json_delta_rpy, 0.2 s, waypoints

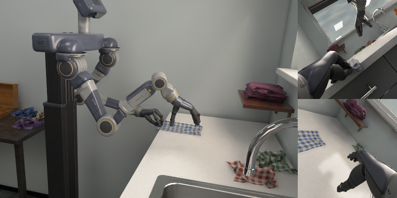R 580 -106 1039, 7 4 -100, 91 42 8, 96, tips 15 -10 123, 21 104 125, 4 104 126, -12 104 121, -28 103 103. L 418 141 920, 73 -24 -64, -61 20 -77, 0, tips 15 -43 124, 23 -53 126, 3 -55 124, -12 -47 119, -28 -49 110. Base. Camera 690 -1249 1442, -23 94 -25, 97 25 5

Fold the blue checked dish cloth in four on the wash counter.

{"right": {"position": {"x": 0.1, "y": 0.1, "z": -0.1}, "thumb": {"thumb_x": 0.2, "thumb_y": 0.0, "thumb_z": 0.4}, "index": {"index_x": 0.0, "index_y": -0.5, "index_z": 0.7}, "middle": {"middle_x": -0.5, "middle_y": 0.2, "middle_z": 0.0}, "ring": {"ring_x": 0.0, "ring_y": 0.2, "ring_z": 0.0}, "little": {"little_x": 0.1, "little_y": 0.3, "little_z": 0.4}}, "left": {"position": {"x": 1.0, "y": 0.1, "z": 4.1}, "rotation": {"roll": 0.2, "pitch": 1.0, "yaw": 0.0}, "thumb": {"thumb_x": 5.6, "thumb_y": -37.0, "thumb_z": -21.7}, "index": {"index_x": -5.0, "index_y": 26.3, "index_z": -13.4}, "middle": {"middle_x": 1.6, "middle_y": 8.2, "middle_z": -4.9}, "ring": {"ring_x": 0.0, "ring_y": -0.3, "ring_z": 0.5}, "little": {"little_x": 0.9, "little_y": -0.8, "little_z": -0.1}}, "base": {"forward": -0.1, "left": 0.0, "turn_left": 0.0}}
